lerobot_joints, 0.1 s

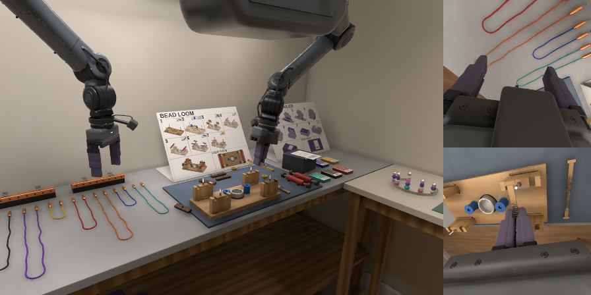R joints 61 64 -119 119 -33 -26 -51, 243 -246 129, 1 23 -97, -1 -97 -23, 7. L joints 87 38 -132 104 -47 -13 -162, 390 240 160, 0 0 -100, 72 -70 0, 94. Torso joints 775. Base. Camera -459 417 457, 78 -56 -28, -57 -82 2
{"right_j1.pos": 61.5, "right_j2.pos": 63.5, "right_j3.pos": -119.1, "right_j4.pos": 119.3, "right_j5.pos": -33.0, "right_j6.pos": -25.6, "right_j7.pos": -51.1, "right_grip.pos": 8, "left_j1.pos": 86.6, "left_j2.pos": 38.0, "left_j3.pos": -132.4, "left_j4.pos": 104.4, "left_j5.pos": -46.8, "left_j6.pos": -12.9, "left_j7.pos": -161.6, "left_grip.pos": 100, "t1.pos": 775.5, "forward.pos": 0.0, "left.pos": 0.0, "turn_left.pos": 0.0}

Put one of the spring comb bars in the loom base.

{"right_j1.pos": 58.8, "right_j2.pos": 60.2, "right_j3.pos": -118.8, "right_j4.pos": 116.8, "right_j5.pos": -29.9, "right_j6.pos": -25.5, "right_j7.pos": -51.5, "right_grip.pos": 5, "left_j1.pos": 86.6, "left_j2.pos": 38.0, "left_j3.pos": -132.4, "left_j4.pos": 104.4, "left_j5.pos": -46.7, "left_j6.pos": -12.9, "left_j7.pos": -161.7, "left_grip.pos": 100, "t1.pos": 775.5, "forward.pos": -0.1, "left.pos": 0.0, "turn_left.pos": 0.0}
